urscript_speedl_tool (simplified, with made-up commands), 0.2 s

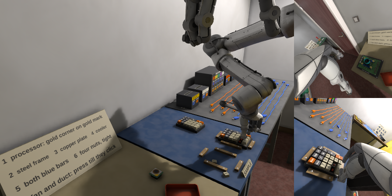R 407 490 769, 0 100 0, 74 0 67, 11, tips 16 31 123, 18 70 124, 7 47 78, -11 43 69. L 115 21 292, 0 100 0, 95 0 32, 104, tips 9 10 133, 25 -112 135, 6 -113 135, -11 -113 131. Base. Camera 542, -2 36 93, 100 4 0

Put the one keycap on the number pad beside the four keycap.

right: speedl(in_tool([-0.031, -0.189, -0.006, 0.00, 0.00, 0.38]), a=5)
right: rq_move(227)
right: set_thumb([0.000, 0.000, 0.000])
right: set_index([0.000, 0.000, 0.000])
right: set_middle([0.000, 0.000, 0.005])
right: set_ring([0.005, 0.000, 0.005])
left: speedl(in_tool([0.000, 0.000, 0.000, 0.00, 0.00, 0.00]), a=5)
left: rq_move(0)
left: set_thumb([0.000, 0.000, 0.000])
left: set_index([0.000, 0.000, 0.000])
left: set_middle([0.000, 0.000, 0.000])
left: set_ring([0.000, 0.000, 0.000])
set_base([0.000, 0.000, 0.00])
